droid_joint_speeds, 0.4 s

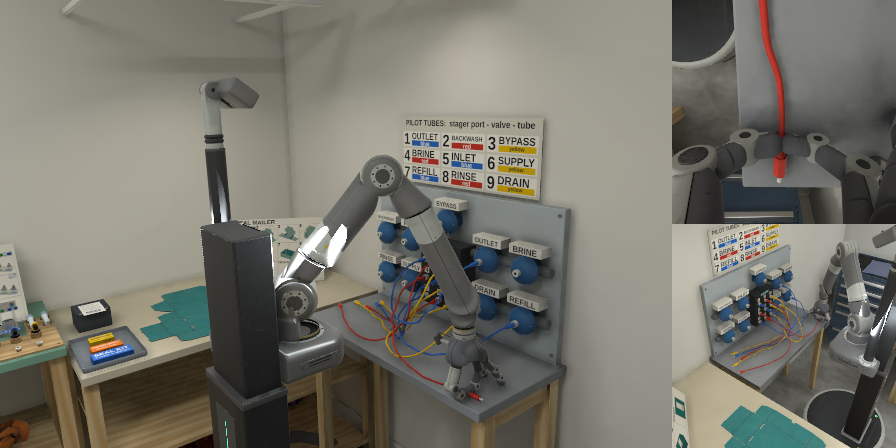R joints 31 32 -7 123 4 26 -54, 429 -275 2, 6 -4 -100, 100 3 6, 0, tips 0 -13 156, 30 113 166, 0 6 159, -30 110 168. Torso joints 720. Base. Camera -611 -1155 810, 56 80 -23, 81 -58 -4

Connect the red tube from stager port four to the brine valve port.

[0.00, -0.18, -0.01, 0.03, -0.08, 0.15, -0.06, 1.00, 0.000, 0.000, 0.000, 0.000, -0.009, 0.005, 0.000, 0.000, 0.000, 0.000, -0.010, 0.006, 0.000, 0.000, 0.000, 0.000]
